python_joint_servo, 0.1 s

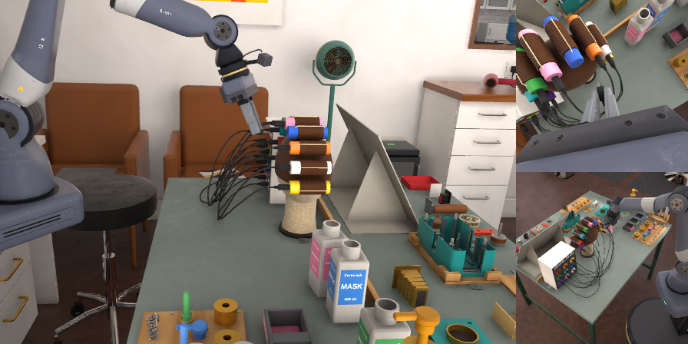R joints 45 29 81 -11 50 27, 419 -400 287, 16 -36 -92, -91 -41 1, 12. Torso joints 524. Base. Camera -439 -1042 545, 76 56 -32, 60 -80 4
arm.servo_j([0.779, 0.502, 1.409, -0.192, 0.864, 0.463])
arm.gripper.move(0.012)
torso.move(0.524)
base.move(0.000, 0.000, 0.000)

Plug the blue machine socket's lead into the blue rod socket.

arm.servo_j([0.786, 0.544, 1.347, -0.116, 0.862, 0.268])
arm.gripper.move(0.000)
